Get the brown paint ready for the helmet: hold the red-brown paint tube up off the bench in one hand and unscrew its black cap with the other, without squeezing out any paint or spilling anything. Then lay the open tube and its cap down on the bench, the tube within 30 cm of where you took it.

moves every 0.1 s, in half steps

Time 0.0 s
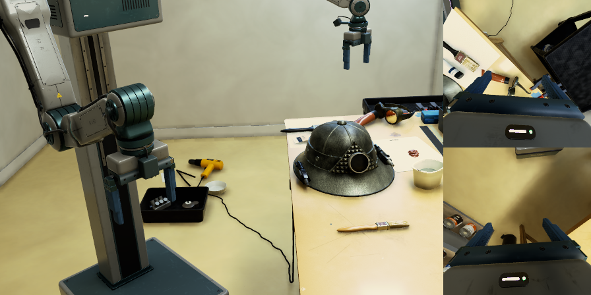C523 R455619459500600500576500565110e400596523 L618615700500600500576500565110e537518705

R497498500 L494494501500500500460
L493500492502492497460
L493510480504476491460
L491520469508464486500
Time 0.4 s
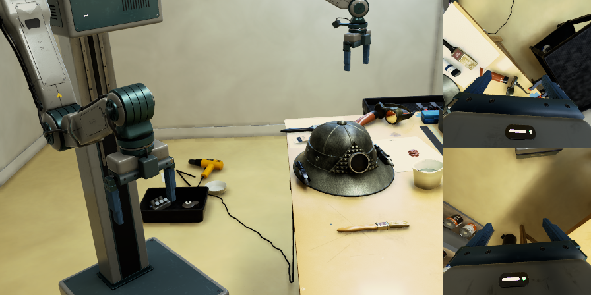C523 R455619459500600500576500565110e400596523 L618617698502600502571497570107e538516704

L488524462507458483500
L488524459506456482460
L490524460504456481480
L490522460504454481500
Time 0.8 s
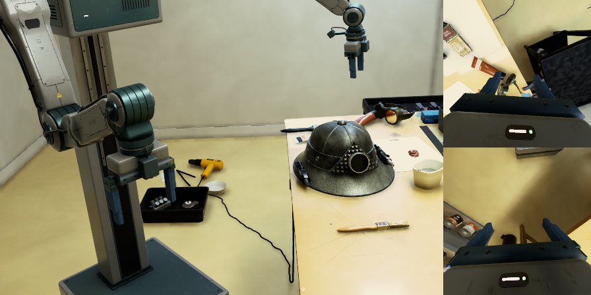C523 R455619459500600500576500565110e400595523 L617622691511599508551488585068e538514704

L491524461503454480500
L491524461503454480500
L491524461501456478500
L491524459502456477500
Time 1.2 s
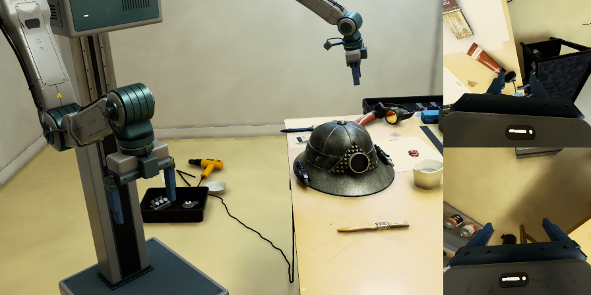C523 R455619459500600500576500565110e400596523 L616626685520597513526482595054e535522706

L491524459501456476500
L491524459498456476500
L492524460498456476500
L492524460496456475500
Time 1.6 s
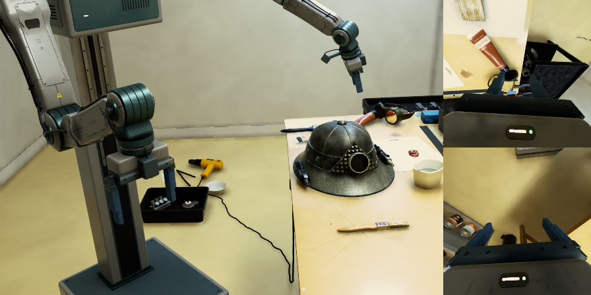C523 R455619459500600500576500565110e400595523 L615631678529594519499481598054e531533707

L492526460496458475500
L492524460494458474500
L492524460494458474500
L492524460493460472500
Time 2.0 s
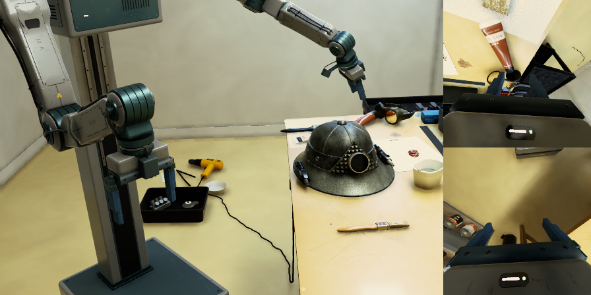C523 R455619459500600500576500565110e400595523 L614636671537590524472485595054e526546705

L492524460492460470500
L492524460492460470500
L491524461491462471500
L494518468492470477500
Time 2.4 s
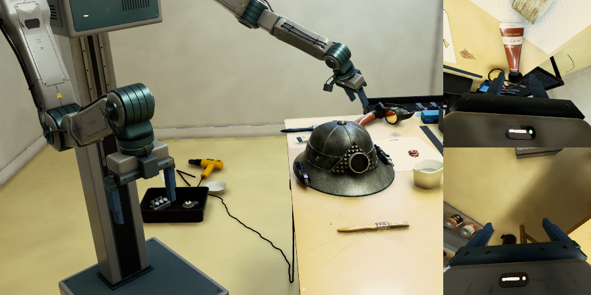C523 R455619459500600500576500565110e400595523 L613640665545584530450496587054e521559700

L494510481493482485500
hold
L497498498
hold
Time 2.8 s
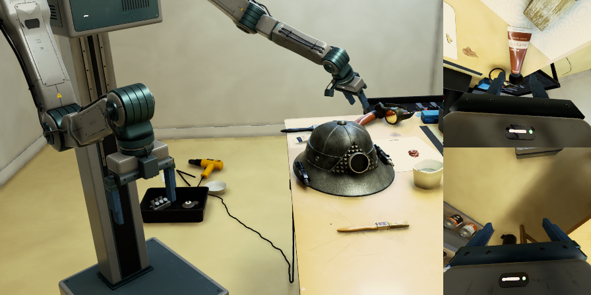C523 R455619459500600500576500565110e400595523 L613642663547583530446500584054e519563698

hold
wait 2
L497494500
L494492501
hold
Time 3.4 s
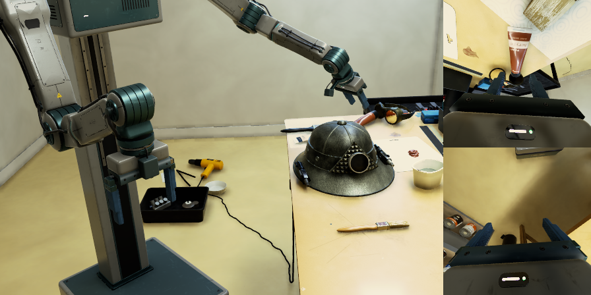C523 R455619459500600500576500565110e400596523 L613641663547583530446500584054e520563698

hold
L497496500
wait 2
L518530513
L537562524
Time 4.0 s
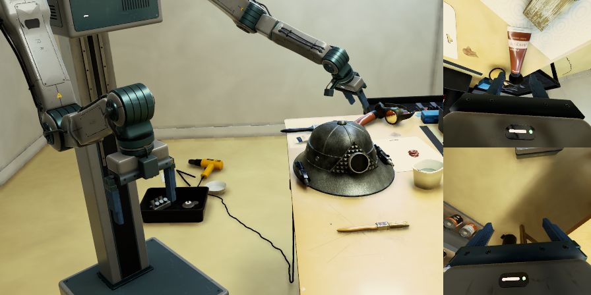C523 R455619459500600500576500565110e400595523 L613642663547583530446500584054e519563698

L546582529
L542576524
L533560519
L524544515
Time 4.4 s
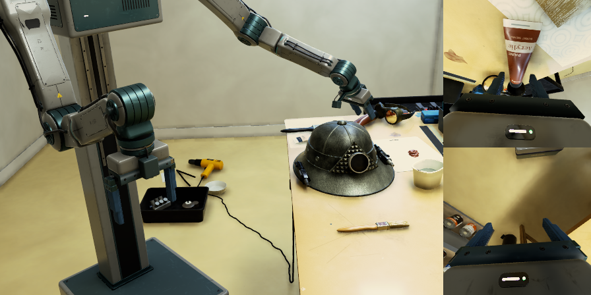C523 R456619459500600500576500565110e400595523 L621655668547583530446500584054e520573687

L512526511
hold
hold
L497498500500500500497
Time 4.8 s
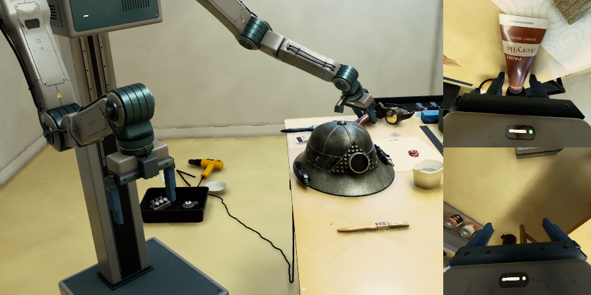C523 R455619459500600500576500565110e400596523 L623659669547583530446500584054e520575683

hold
hold
hold
hold
L497496500500500500497
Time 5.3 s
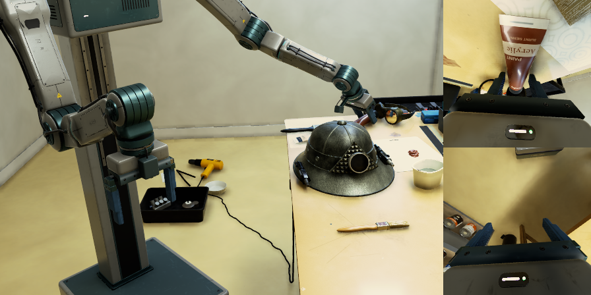C523 R455619459500600500576500565110e400596523 L623659669547583530446500584051e520575683

hold
L497496500500500500497
hold
L497496500500498500497
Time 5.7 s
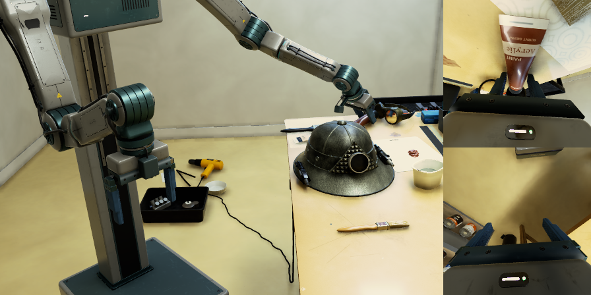C523 R455619459500600500576500565110e400596523 L623659669547583530446500584045e520575683

hold
L498496499500500500497
hold
L497496500500500500497
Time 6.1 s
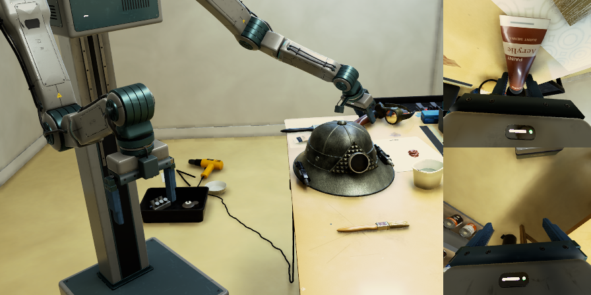C523 R455619459500600500576500565110e400596523 L623659669547583531445500584039e520575683

hold
hold
L497496500500500500497
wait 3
L497464498
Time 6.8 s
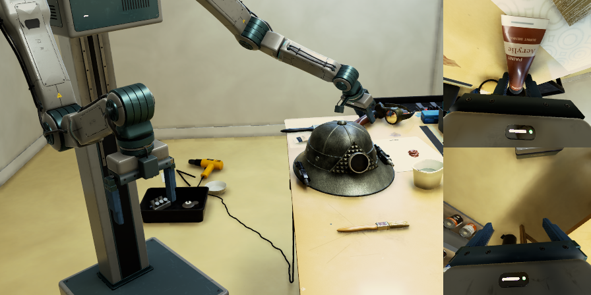C523 R455619459500600500576500565110e400596523 L623659669546583531445500584036e520575683

L493434492500502500500
L482408477499510502500
R496496502501502498460 L469402458498520506500
R504496508504512495460 L457410441497532510500
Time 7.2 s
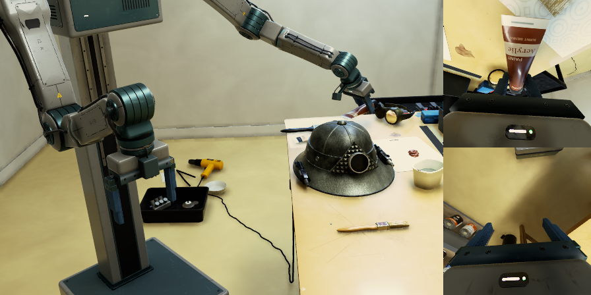C523 R455619459500600500577500564110e400596523 L620645665547584527451499587036e521568692

R511496515504526491460 L448420429497540515500
R516494522507536488460 L443432421494546515500
R519494524509540487473 L441440417494548515500
R519492524511540488500 L440446416493548512500
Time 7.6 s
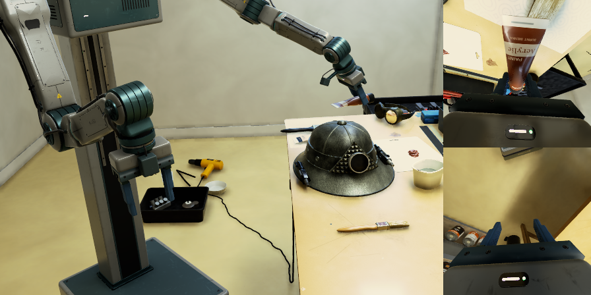C523 R458619462507600504587492548070e400596524 L611635652545588513474499597036e523556701

R518492526511540488500 L438448415495548511500
R518492526512540487500 L437450414493550510500
R518492526514540488500 L438452412491550509500
R518492526514540488500 L435454413492550507500
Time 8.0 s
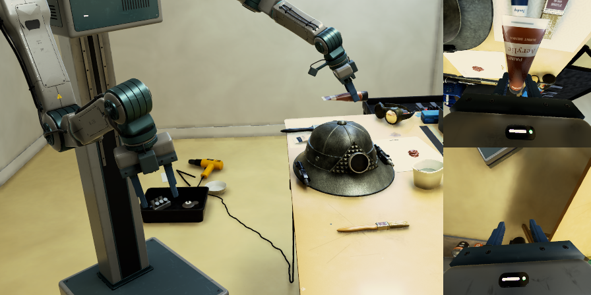C523 R462618466515599508595484526053e399597525 L601627638542591498502502600036e526546706

R519490524515540489500 L436454411492550504500
R519490524515540489500 L436454411490550503500
R518488523516538492500 L438452412490550500500
R517488525516538492500 L435454413490550500500
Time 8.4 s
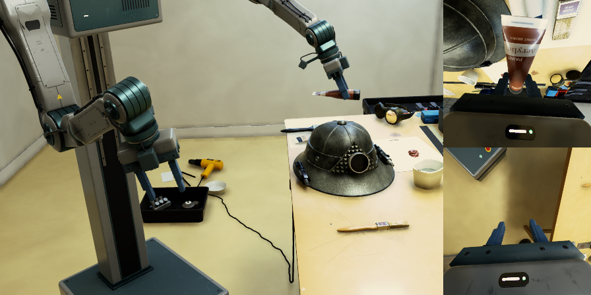C523 R466616470522597513597477502053e399597527 L591620623538591482530506595036e528539707

R518486523517538490500 L435452413490550497500
R518486523519540491500 L435454413490550497500
R518484523519538491500 L435452413489548495500
R517484525520538493500 L435454413489548492500
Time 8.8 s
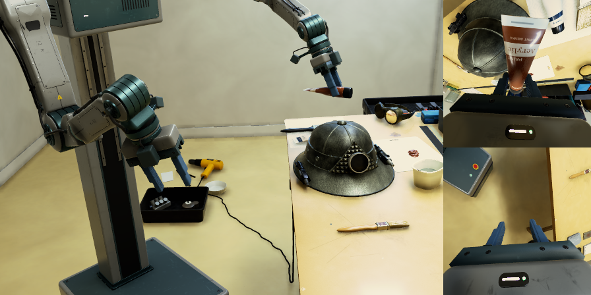C523 R469614474530594516594474478053e398598528 L581613609532589467555511583036e529537707

R517484525520538493500 L435454413487548491500
R517482525522538494500 L435458413487548491500
R518482523523536492500 L434460414487548488500
R516480522525536493500 L433462412487546488500
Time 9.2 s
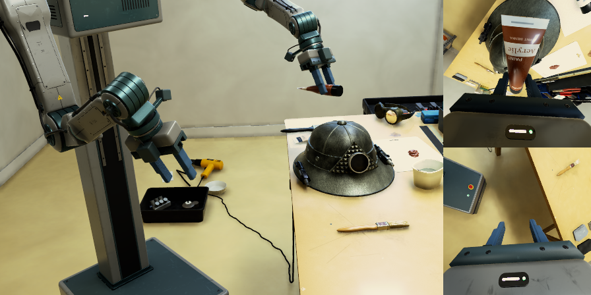C523 R472612478538590521586475455053e398599530 L571607594526584453576512563036e527544705

R516480522525536493500 L432464410485546487500
R515480521524536495500 L432466410485544484500
R516480522525534496500 L430468409483544483500
R515478521525534496500 L430472409484544481500
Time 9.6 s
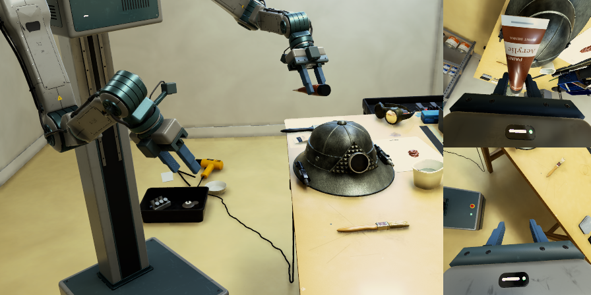C523 R475609482544586525574480436053e397599531 L560602579520577440591509541036e521560699

R515478521528534496500 L430476409483544480500
R515478521528534496500 L431478408481542479500
R515478521528534496500 L430480409481540479500
R515476521530532497500 L429484408481540476500
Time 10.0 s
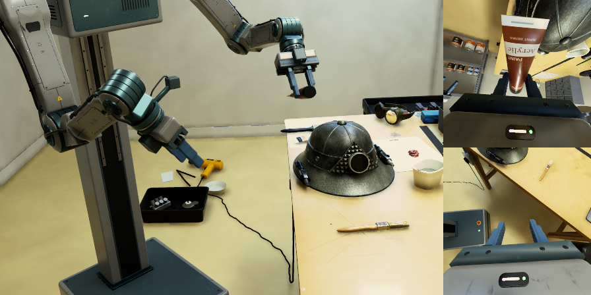C523 R478605485551581528559490420053e397599532 L549599564513569428598500518036e511579687

R515476521530532497500 L430486409481540476500
R514474518530532497500 L430490409479538475500
R514474518531530498500 L430492409479536475500
R513474519531530498500 L430494409477536473500
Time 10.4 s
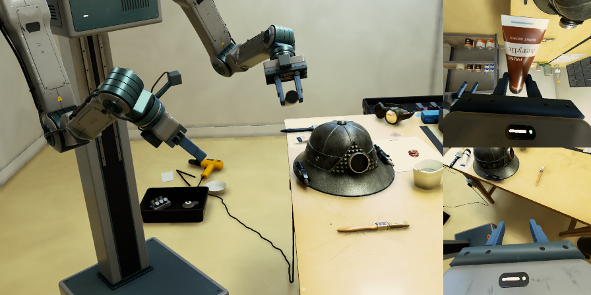C523 R481602488558575532544505410053e397600532 L538598549505558419599487497036e497594671

R513474519531530498500 L429496411477534471500
R513474519533528499500 L429498411475534469500
R513474519533528499500 L429500411475532469500
R511474518534528500500 L431500412475530469500
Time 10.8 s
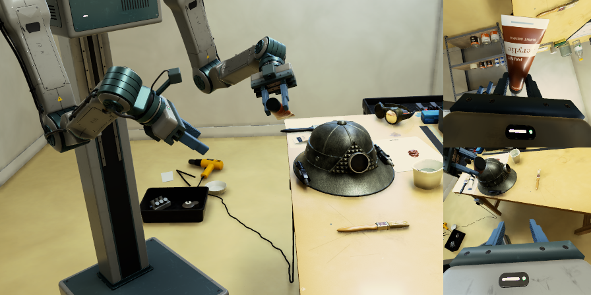C523 R484598491564569535528522407053e396600533 L527598534498546411593469481036e482603655

R513474517534528500500 L431500412474530468500
R513472517534526500500 L431498412472528467500
R513472519534524500500 L431500412472526467500
R513472519534524500500 L431500415472524467500
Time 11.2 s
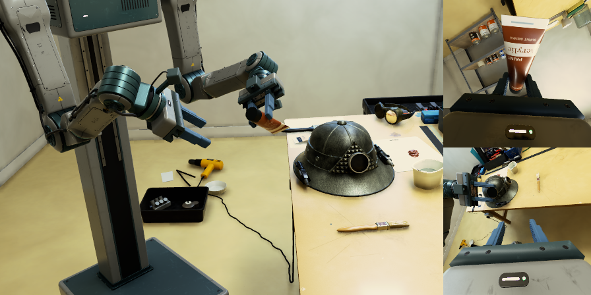C523 R486594494569562538514540410053e396600535 L515599519490533406582449474036e467607639

R513472519536524502500 L431500415472524467500
R513472519536524502500 L433500416470522466500
R513474517536522502500 L436498421471520469500
R509480511526516502500 L454498444479514477500
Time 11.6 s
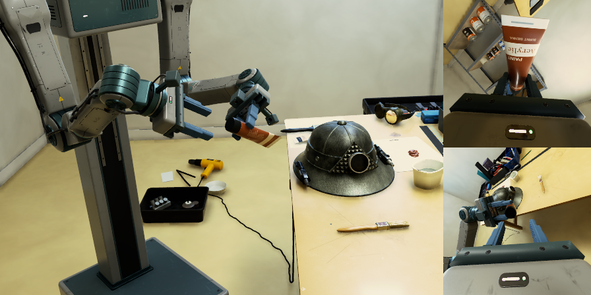C523 R488590497574554541502558419053e397601536 L505599505483520403568431474036e456606626

R504488508514508501500 L474498471
hold
hold
hold
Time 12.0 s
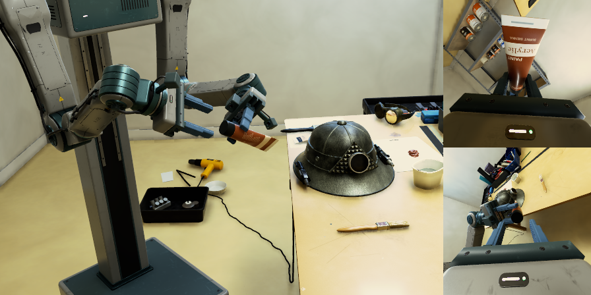C523 R489589497574553541500561421053e397601536 L503599503482518403565428475036e453606622

hold
hold
hold
L500498503
R498496503
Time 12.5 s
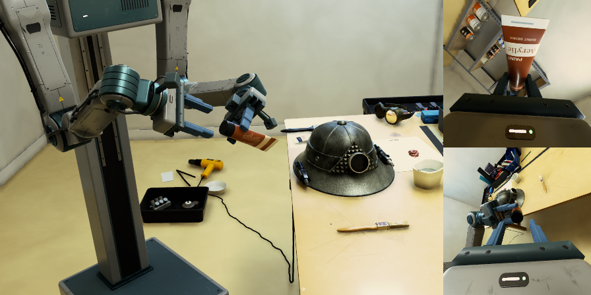C523 R489589497574553541500561421053e397601537 L503599503482518403565428475036e453606622

hold
hold
hold
R516510512506504502500 L499498502
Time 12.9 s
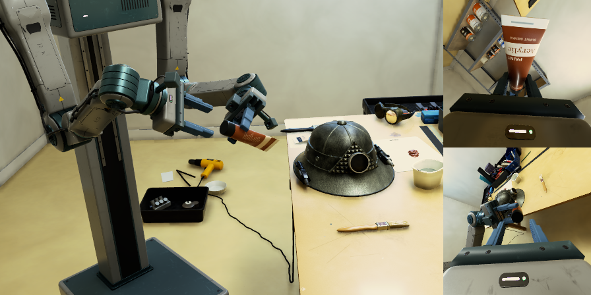C523 R489589497574553541500561421053e396601537 L503599503482518403565428475036e453606622

R535524520510508503500
R544530527512508504500
R543528526509506501500
R533522522
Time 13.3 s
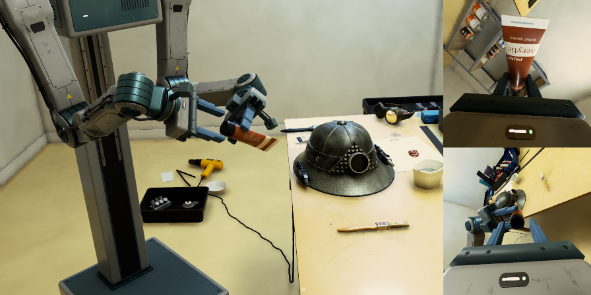C523 R496594501575552541496566425053e401601542 L503599503482518403565428475036e453606622

R525516516
R515508511
hold
hold
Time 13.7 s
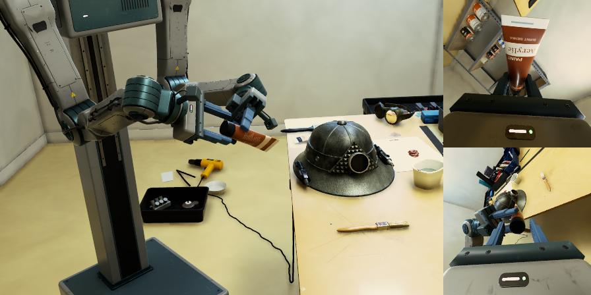C523 R498595502575551541496566425053e403600545 L503599503482518403565428475036e453606622

R500498503500500500460
R499498502500500500460
R499498502500500500460
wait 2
R499498502500500500467
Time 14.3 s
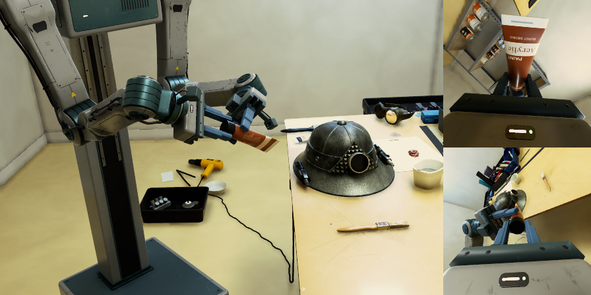C523 R498595503575551541496566425033e404600545 L503599503482518403565428475036e453606622

R499498502496498499500
R499498502483490493500 L499496502502502501500
R499496502466476482500 L499496502505504504500
R497498500440458466500 L498498503509508504500
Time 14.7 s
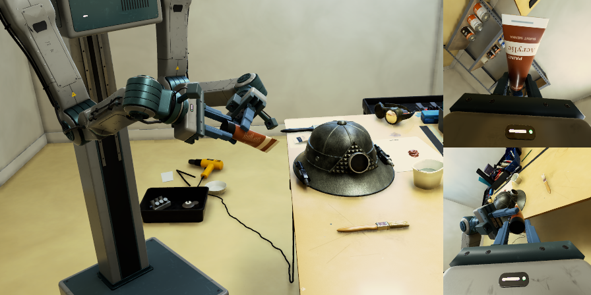C523 R498595503575552541502561420033e404600545 L503599503481519404565429474036e454606622

R497498500419444455500 L498498503512510507500
R497498500406436449500 L499498502516512509500
R499496502401432445500 L498498503517512510500
R499496502400430444500 L498498503517512510500
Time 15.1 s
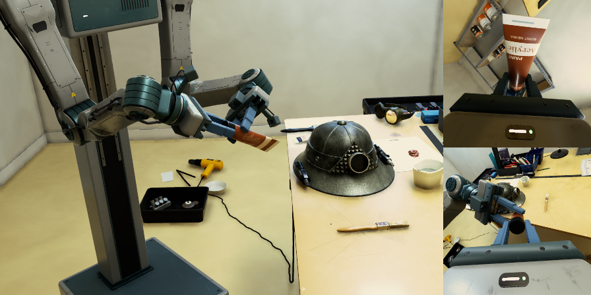C523 R498596502575552541542512410033e404600545 L503600503474525407566434464036e458606620

R499496502398430443500 L498498503516510509500
R497496500398430443500 L496498502516510509500
R497496500398430443500 L498498503516510509500
R497496500398430443500 L498498503517512510500
